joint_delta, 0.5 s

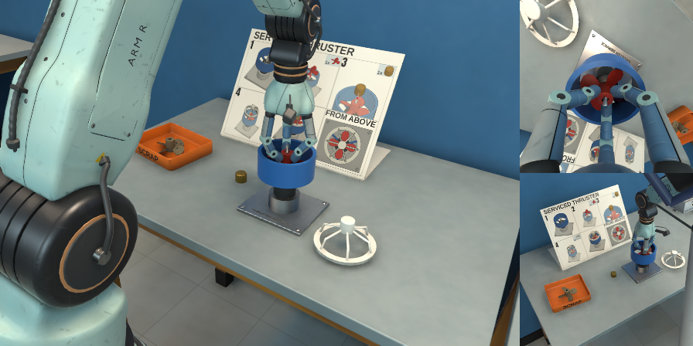R joints -22 14 107 -6 49 -85, 409 166 132, 1 0 -100, -34 94 0, 18, tips 0 -18 146, 13 7 146, -15 9 146. Torso joints 188. Base. Camera -88 -391 521, 53 68 -51, 80 -60 2

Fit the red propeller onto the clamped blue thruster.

R500500500500500500511t500495501i505502501m495503500
